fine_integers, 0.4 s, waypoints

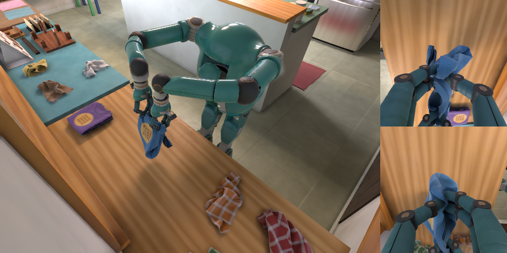R 520 -61 1021, 10 6 -99, -99 -4 -10, 0, tips 0 -6 142, 12 8 144, -12 7 144. L 523 56 1021, 10 -6 -99, 99 2 10, 1, tips 0 8 142, 12 -11 145, -12 -10 145. Base. Camera 884 626 1761, -46 -48 -74, -72 69 0
51986,-6123,102095,-21938,20921,-519,0,0,-574,14181,1151,812,14432,-1151,734,14425,52310,5646,102113,21229,21566,447,127,0,776,14208,1151,-1104,14477,-1151,-1018,14476,0,0,0

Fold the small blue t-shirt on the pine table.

52023,-6167,102084,-21927,20915,-566,12,0,1460,12907,1152,-872,13568,-1151,-1025,13536,52296,5620,102144,21205,21553,474,0,0,-1336,12982,1152,741,13653,-1151,810,13573,-7,2,0
